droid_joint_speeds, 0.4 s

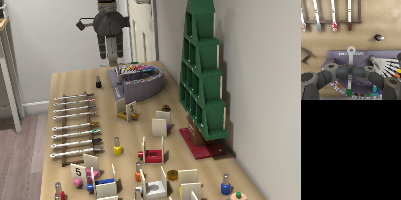R joints -19 55 -26 79 9 62 -85, 711 27 111, -1 0 -100, 58 81 -1, 1, tips 0 -14 158, 30 106 170, 0 10 160, -30 107 171. Torso joints 817. Camera -6 -944 513, 61 68 -41, 72 -69 -6

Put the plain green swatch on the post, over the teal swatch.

[0.13, 0.55, -0.01, -1.09, -0.21, 0.62, 0.11, 1.00, 0.000, 0.000, 0.000, 0.000, 0.000, 0.000, 0.000, 0.000, 0.000, 0.000, 0.000, 0.000, -0.002]
